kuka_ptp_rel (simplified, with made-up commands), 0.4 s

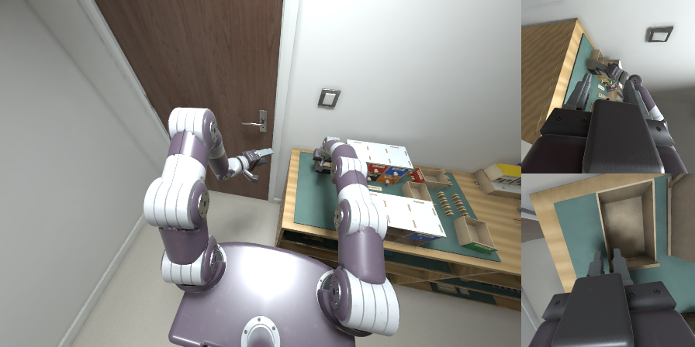R joints -1 76 9 38 -1 37 2, 699 -178 72, 34 0 -94, 0 -100 0, 21. L joints 8 27 34 109 -52 -65 84, 532 95 243, 72 -62 -31, 5 -39 92, 60. Torso joints 789. Base. Camera 16 15 826, 58 12 -81, 20 -98 0

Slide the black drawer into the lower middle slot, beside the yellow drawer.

R: PTP_REL {A1 -0.03, A2 3.68, A3 -1.78, A4 -3.06, A5 0.00, A6 1.14, A7 0.02}
L: PTP_REL {A1 0.02, A2 -0.07, A3 0.04, A4 0.09, A5 0.01, A6 -0.06, A7 -0.07}
